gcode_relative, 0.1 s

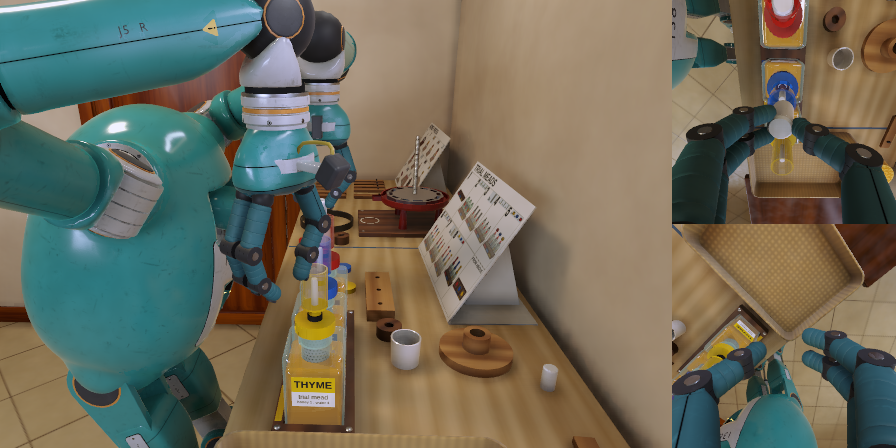R 303 -430 337, 1 -1 -100, -64 -77 0, 32, tips 0 -25 145, 12 24 146, -12 24 146. L 324 -148 331, 0 0 -100, 100 -5 0, 12, tips 0 14 144, 12 -15 146, -12 -16 146. Base. Camera 365 -856 544, -2 94 -34, 100 2 0

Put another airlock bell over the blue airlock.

T1 G91 G1 X0.0 Y0.0 Z0.0 A0.0 B0.0 C0.0 S31.8
T2 G91 G1 X0.7 Y-0.1 Z-7.0 A-0.3 B1.5 C0.0 S0.0
